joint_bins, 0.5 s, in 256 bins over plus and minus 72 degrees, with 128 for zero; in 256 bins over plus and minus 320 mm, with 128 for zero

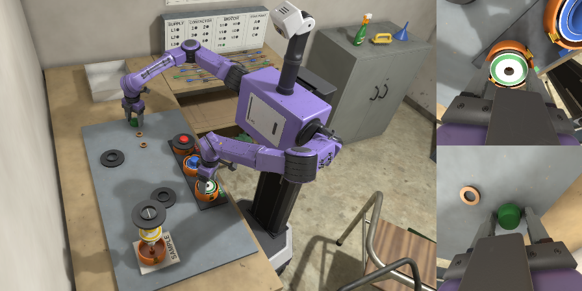R joints 116 85 55 97 -60 -96 14, 449 -500 39, 0 0 -100, 45 -90 0, 57. L joints 116 21 63 111 -50 -78 39, 406 23 74, 0 0 -100, -89 -45 0, 67. Torso joints 742. Base. Camera 957 672 1078, -49 -54 -68, -79 60 9

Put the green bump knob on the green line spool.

128 128 128 128 128 128 128 76 128 128 128 128 128 128 128 155 128 128 128 128
